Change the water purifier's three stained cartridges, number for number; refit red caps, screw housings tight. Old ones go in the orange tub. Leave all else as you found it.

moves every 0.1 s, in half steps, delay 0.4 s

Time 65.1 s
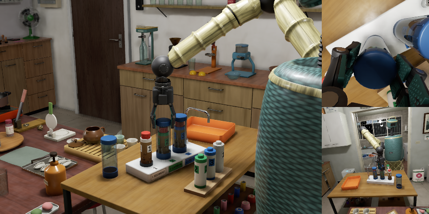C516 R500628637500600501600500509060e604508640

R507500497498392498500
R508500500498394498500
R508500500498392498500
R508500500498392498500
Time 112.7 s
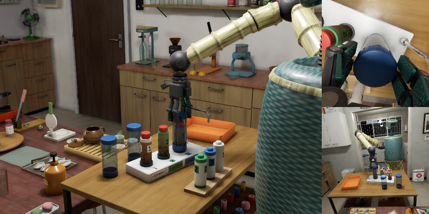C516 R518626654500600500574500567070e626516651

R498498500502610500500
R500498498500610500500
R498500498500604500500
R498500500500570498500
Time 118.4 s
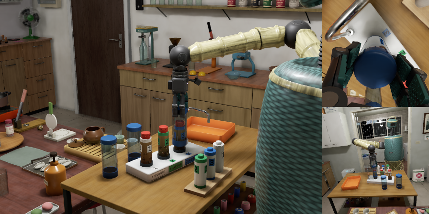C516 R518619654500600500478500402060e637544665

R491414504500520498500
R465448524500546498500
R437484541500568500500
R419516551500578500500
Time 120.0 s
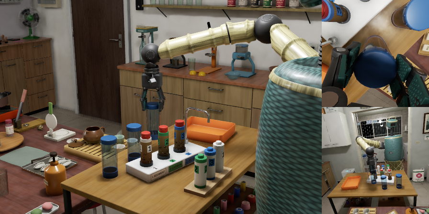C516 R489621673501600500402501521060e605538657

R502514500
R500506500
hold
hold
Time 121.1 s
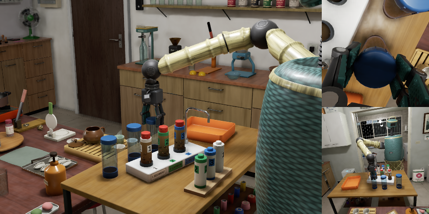C516 R489638673500600500416500555060e602543658

hold
R498490498
R498470498
R501448496502500500475
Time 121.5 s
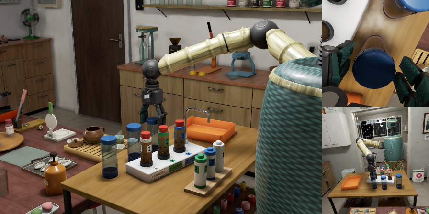C516 R489638674500600499416500555078e602544658

R500432490
R496432469
R493454433
R490476404
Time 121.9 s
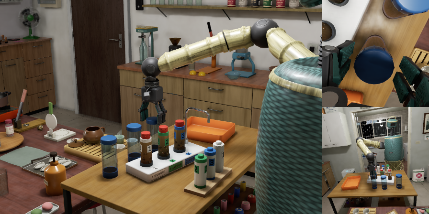C516 R489636673500600500416500555078e602542658

R490490394
R489494390
R489500388
R488500392
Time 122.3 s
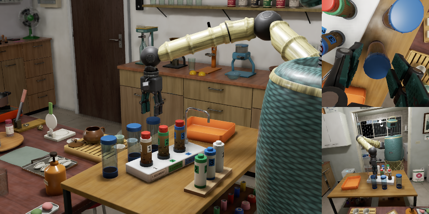C516 R488623663500600500416499555053e604535655

R490500394e468474473
R492500407
R493500431
R495500460498500500500
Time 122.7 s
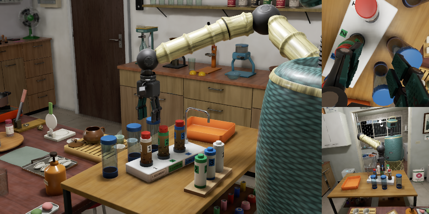C516 R485622639500600501416499555053e600528651

R499500484
hold
hold
R498522498
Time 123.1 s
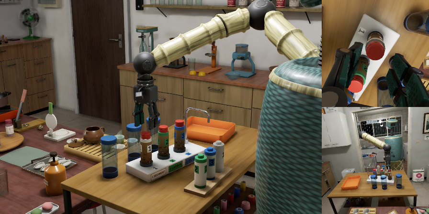C516 R484622621500600501416499555053e595523646

R497542495
R496544497
R498530500
R502516498
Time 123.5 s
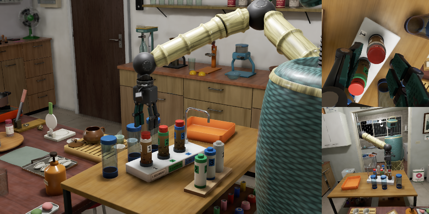C516 R484622620500600500416500555053e594523645

hold
hold
R498498500500500500460
R498498500500500500460
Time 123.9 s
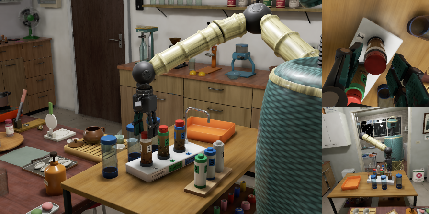C516 R483631620500600500416500555053e591527646

R500500500500500500460
R500500500500500500490
R500500500500500500490
R500500500500500500490
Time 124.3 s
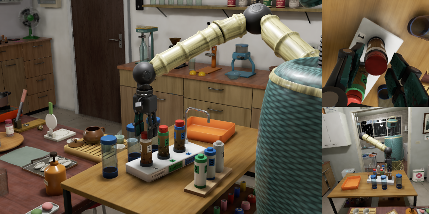C516 R483631620500600500416500555039e591527646

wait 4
R500490500
R500480500
R500472498
R500474498
hold
R500498500
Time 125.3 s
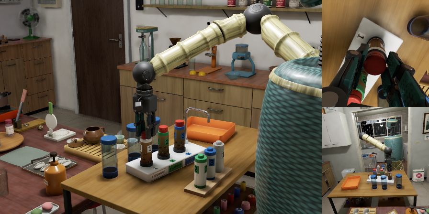C516 R483630620500600500416500555034e591527646

hold
hold
R499476496
R498460489
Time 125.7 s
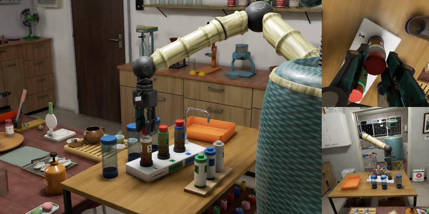C516 R483625619500600500416500555034e593525646

R491468464
R484492436
R479520419
R479542410e443500469
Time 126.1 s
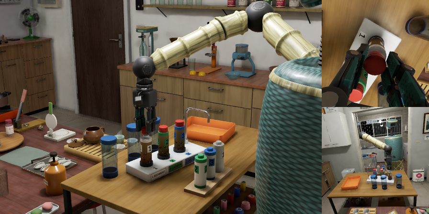C516 R483624619500600500416500555034e593524646

R480560413e439510470
R482570423e440520474
R486582438e443530479
R489592451
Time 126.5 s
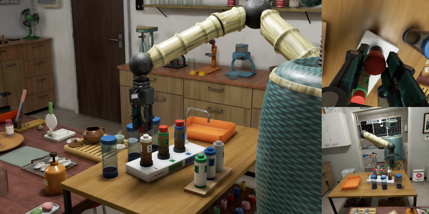C516 R480622607500600500416500555034e588522641

R493598464
R494600476
R499596485
R502586492
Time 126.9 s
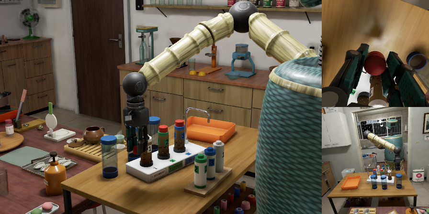C516 R476637591500600500416500555034e574525635

R498560498
R500536500
R500520500e493506497
R502514500
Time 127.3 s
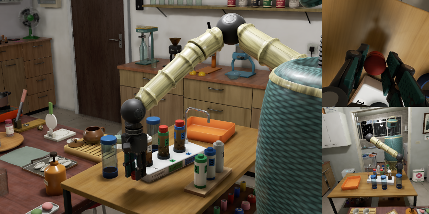C516 R475659585501600500416501555034e564537633

hold
R500502500
hold
hold
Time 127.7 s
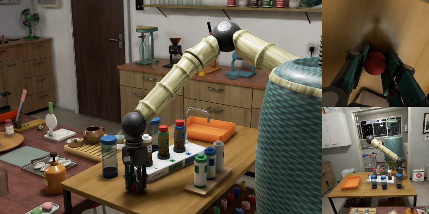C516 R475669584500600500416500555034e560542633

R500500500
hold
hold
hold
R500500500500500500519
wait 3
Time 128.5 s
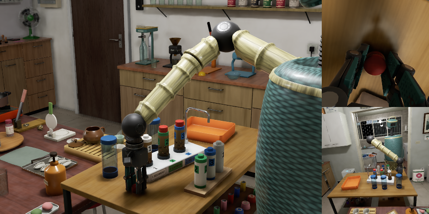C516 R475669584500600500416500555034e560542633

R500492500
R500474500
R500450500500500500508
R500424500
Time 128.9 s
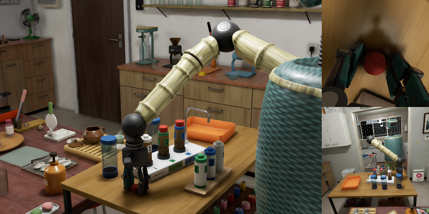C516 R475669584500600500416500555053e560542633

R500408502
R503402507
R504402513
R504406519e540452502
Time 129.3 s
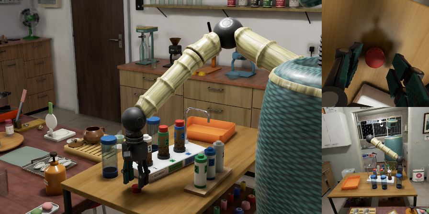C516 R475662585500600500416500555060e562539633

R506410532
R511418549
R515438568
R518468583
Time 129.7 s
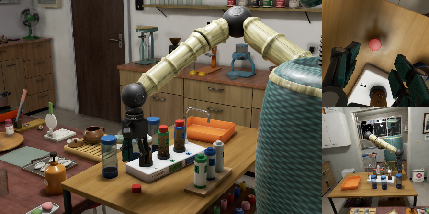C516 R475640587500600500416500555061e570529634

R521492592
R520504587
R520506577
R514504554
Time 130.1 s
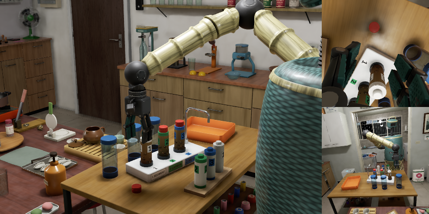C516 R478625599500600500416500555061e581521637

R506500532
R502500513
hold
hold
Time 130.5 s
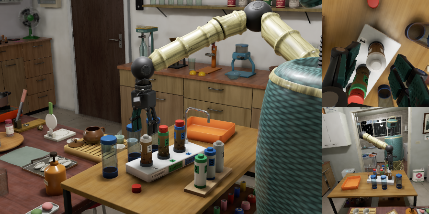C516 R483625617500600499416500555061e591525645

hold
R500518500
R500538498
R500554498
R500558500e483520503
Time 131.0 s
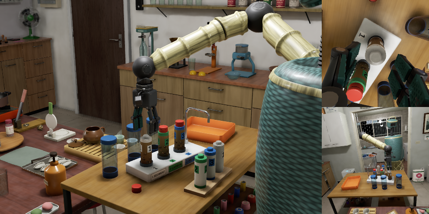C516 R483625620500600500416500555061e593525646

R500544500
R500526498
R500512498
hold
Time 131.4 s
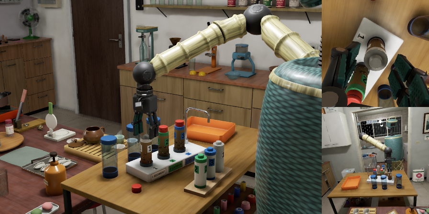C516 R483632620500600500416500555061e591529647

hold
R500498500500500500460
R500500500500500500460
R500500500500500500460
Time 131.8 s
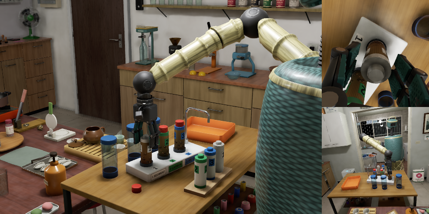C516 R483639620500600500416500555061e589531647

R500500498500500500490
R500500498500500498490
R500500498500500498490
hold
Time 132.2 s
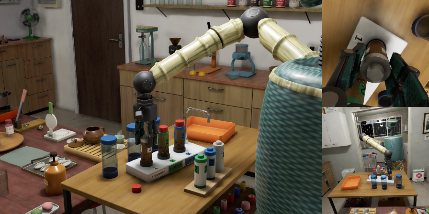C516 R483639620500600500416500555042e589531647

hold
hold
hold
R500490498
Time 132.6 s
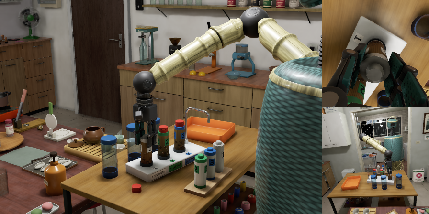C516 R483639620500600501416499555041e589531647

R500480498
R500470498
R500464498
R503470496
R502470498
hold
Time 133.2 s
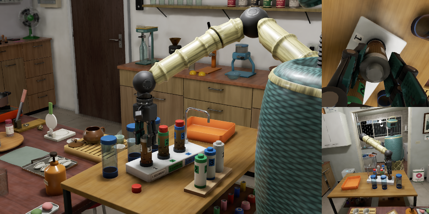C516 R483639620500600500416500555041e589531647

hold
R503472496
R502454498
R502428498
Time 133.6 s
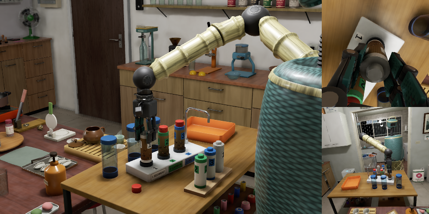C516 R483635620500600501416499555041e590529647

R504410503498500500500
R504420519
R506422540
R510426563
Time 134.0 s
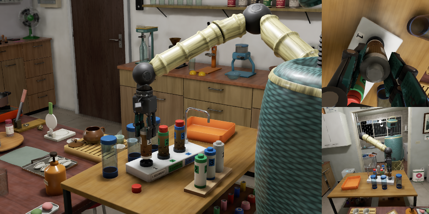C516 R483629620500600501416500555041e591527646

R513432580
R517450591
R517464601
R517480603e524508513
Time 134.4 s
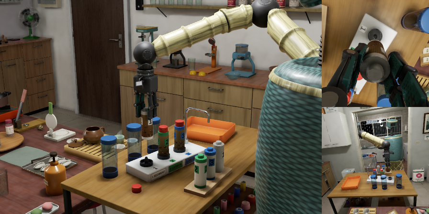C516 R484610626500600500416500554041e598521646

R519484603
R519486603
R520486606
R524490605
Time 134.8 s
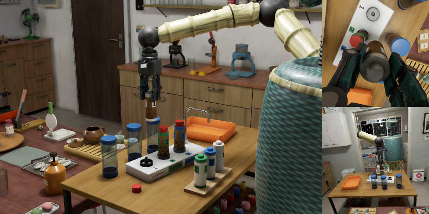C516 R488600647500600499416500555041e606521649

R529494601
R540500597
R551506593
R563514586
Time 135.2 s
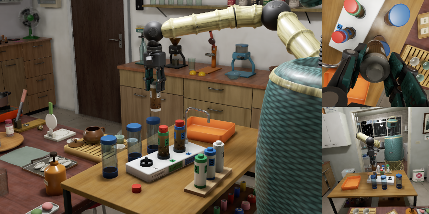C516 R493597670500600499416500555041e610525652

R571522577
R577530564
R583534555
R587538545
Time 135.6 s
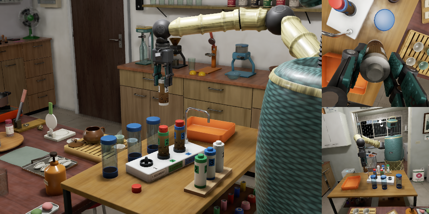C516 R502598691500600499416500555041e616529656

R590542540
R591542536
R593542534e574516506
R591542534
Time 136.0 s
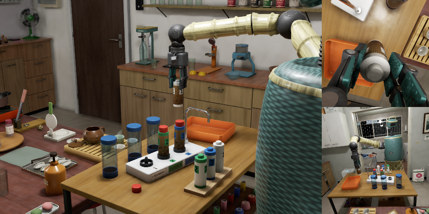C516 R520605705500600500416500555041e629534660

R591544536
R587548535
R583554533
R577564531
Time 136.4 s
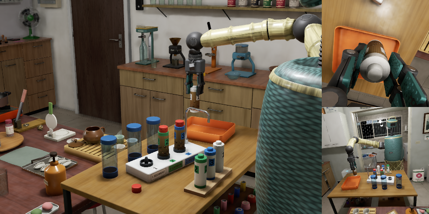C516 R540615714500600500416500554041e646539663

R568574526
R550580518
R529578510
R513560505
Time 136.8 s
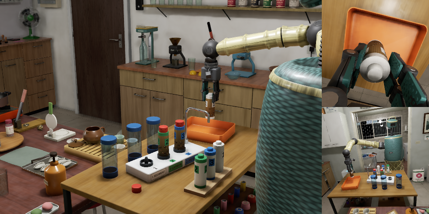C516 R559626722500600500416500555041e661545663

R502536500
R498518498
R499512496
hold
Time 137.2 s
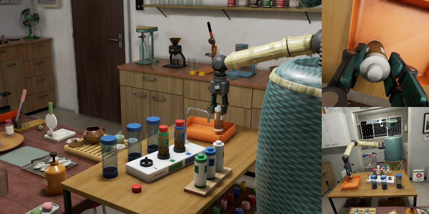C516 R569644725500600500416500555041e668552665

hold
hold
R498500500500500500500
hold
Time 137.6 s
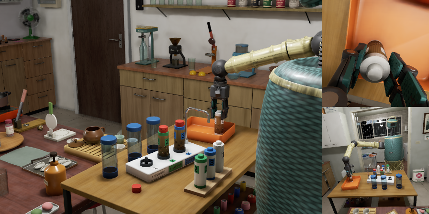C516 R569648725500600500416500555041e667555665

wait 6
R498498500500500500520
hold
R500500498
hold
R500498498
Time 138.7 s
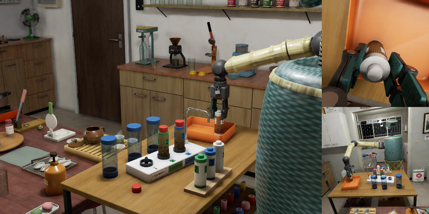C516 R569648725500600501416499555041e667555665

R498484500
R498466500
R498442498498500500500
R499424494
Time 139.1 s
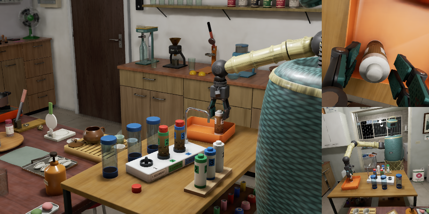C516 R569648725500600501416500555061e667555665

R499428473
R499444441
R502462415
R503472403
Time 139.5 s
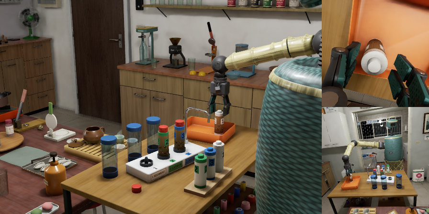C516 R569641725500600500416500555061e668552664

R502478396
R500482396
R500484396
R500484394
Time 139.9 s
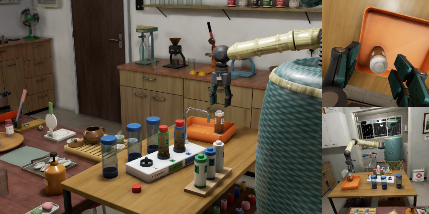C516 R569629714500600500416500555061e675546661

R502484394
R503484393
R501486392
R498486394
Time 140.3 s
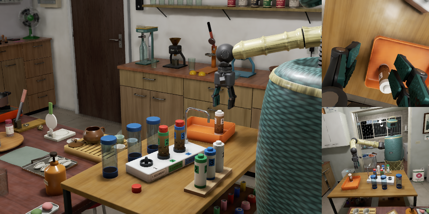C516 R570624692500600501416499555061e683543658

R494490395
R490494394
R484498395e475482501
R476502395e462480505
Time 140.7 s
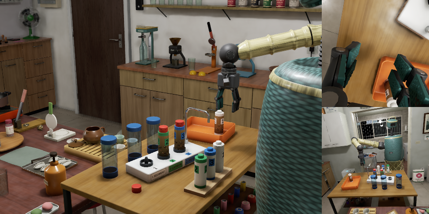C516 R570621669500600501416499555061e687540655

R467512400e446476508
R457520406e427472510
R453530416e417474510
R452540421e410480511
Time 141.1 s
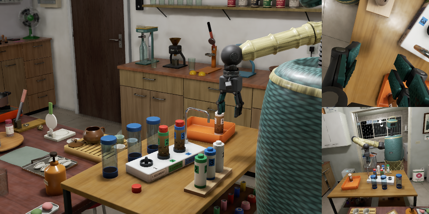C516 R568620647500600501416499555061e685536654

R462542442e426494512
R480536466e453506509
R492524486e478508506
R497510495e493506503
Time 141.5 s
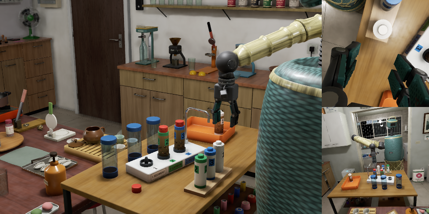C516 R560624626500600500416500555061e671530656

R498502498500500500500
hold
hold
R498512500
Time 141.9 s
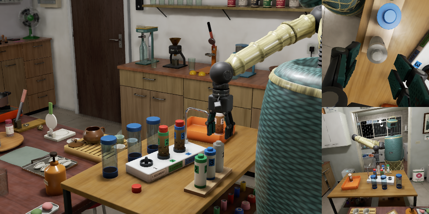C516 R555631618500600500416500555061e659529658

R496530499
R494546497
R496558499
R500552498
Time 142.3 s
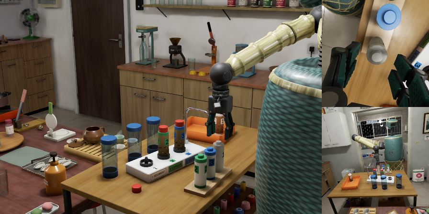C516 R554631618500600500416500555061e659529658

R502534500
R500518500
R500506498
hold
